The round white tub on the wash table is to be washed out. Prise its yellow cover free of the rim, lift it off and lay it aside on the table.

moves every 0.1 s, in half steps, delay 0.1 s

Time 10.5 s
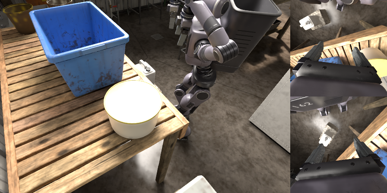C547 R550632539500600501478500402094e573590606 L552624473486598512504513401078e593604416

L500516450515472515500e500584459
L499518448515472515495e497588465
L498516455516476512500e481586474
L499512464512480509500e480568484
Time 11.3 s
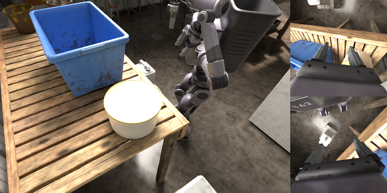C547 R550632539500600501478500402094e573590606 L552630456463590523531535411062e592635403

L497512456513480511496e599528505
L497514452514478513500e611530515
L493516442516476516496e615532526
L492516436519474517500e595536528
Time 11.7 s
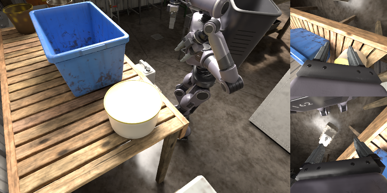C547 R550632539500600501478501402094e573590606 L551633447452584526540548422054e611641405

L493516433519474517496
L490516432519474517500
L488516432520476516497
L486516428520476516500
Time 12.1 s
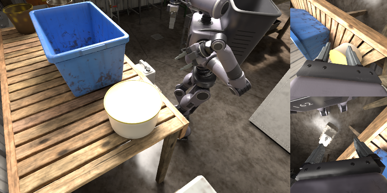C547 R550632539500600501478501402094e573590606 L548636432436572528546564439047e627651411

L487516425520476516497
L486518424521478518500e500554513
L482518421521478518500e489556508
L476516418519480519500e490544507
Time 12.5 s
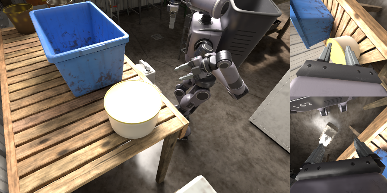C547 R550632539500600501478501402094e573590606 L544640414421556526544581461044e630665415

L476516415520480521496e493534508
L475516411522482520500e487530505
L472518411522482520500
L470516416520486521500
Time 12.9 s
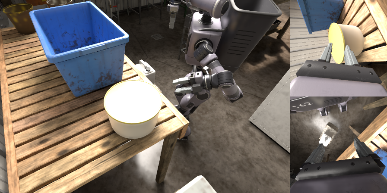C547 R550632539500600501478501402094e573590607 L538644395411539523535592482040e627672416

L472512424517488518500
L476508440512492514500
L482506455510494510500
L489502476506496506500
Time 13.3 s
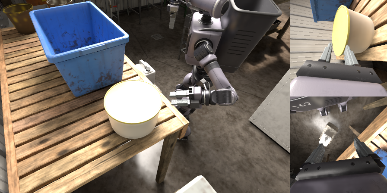C547 R550632539500600501478501402094e572590607 L533646382406527521526596493040e623674415

hold
hold
hold
L494518510
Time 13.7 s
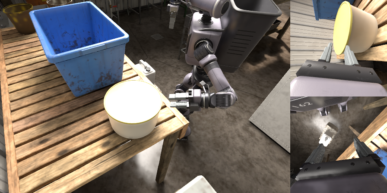C547 R550632539500600501478501402094e573590607 L532646380405525520525597495040e622674414

L485536519
L480542518
L476536511
L472528506e488516502
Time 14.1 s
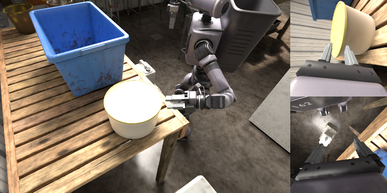C547 R550632539500600501478501402094e572590606 L529653383405525520525597495040e623678416

L469518506
L469508506
L473502505
L483498502
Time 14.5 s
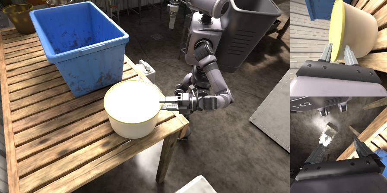C547 R550632539500600501478501402094e573590606 L522656385405525520524597495040e620679416

L490496503
L496492502
L498488501
L500486500
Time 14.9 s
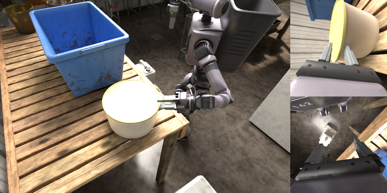C547 R550632539500600501478501402094e573590606 L521655385405525520525597495041e619679415

L500486500
L500486500
L500486500
L498488501
